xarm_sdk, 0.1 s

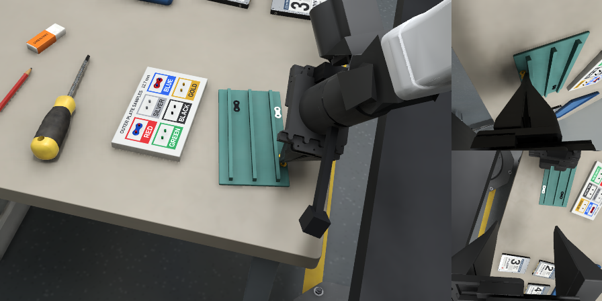R 242 -101 197, 9 21 -97, 93 33 16, 75. L 275 52 18, 38 -40 -83, 92 29 28, 0. Camera 255 495 548, 14 -62 -77, -95 -29 6
right.set_servo_cartesian([242.1, -100.7, 196.9, 170.7, -9.4, 111.1])
right.set_gripper_position(850)
left.set_servo_cartesian([275.1, 52.2, 18.4, 161.4, 28.7, 98.4])
left.set_gripper_position(0)

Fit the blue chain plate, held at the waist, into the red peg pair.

left.set_servo_cartesian([274.4, 51.5, 18.5, 161.2, 28.7, 98.3])
